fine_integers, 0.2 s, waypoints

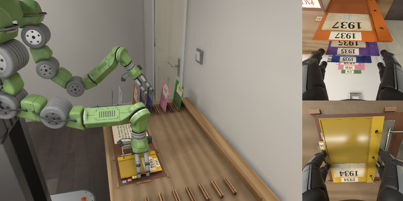R 509 -269 33, -1 0 -100, -6 100 0, 121, tips 18 -69 147, 18 68 147, -18 68 147, -18 -68 147. L 620 209 187, 56 3 -83, -6 100 0, 126, tips 19 77 145, 18 -77 145, -18 -77 145, -18 76 145. Base. Camera 427 -989 719, 16 87 -46, 98 -19 -1
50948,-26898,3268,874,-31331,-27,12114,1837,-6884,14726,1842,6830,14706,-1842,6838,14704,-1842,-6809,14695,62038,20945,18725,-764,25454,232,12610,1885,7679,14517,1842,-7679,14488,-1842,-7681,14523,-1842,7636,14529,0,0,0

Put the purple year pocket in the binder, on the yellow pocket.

50984,-26908,3042,873,-31351,-21,10614,1838,-6366,14855,1842,5795,14973,-1842,5694,14976,-1842,-5513,14994,62033,20948,18728,-772,25463,255,12610,1885,7687,14511,1842,-7696,14478,-1842,-7696,14514,-1842,7646,14521,9,2,1
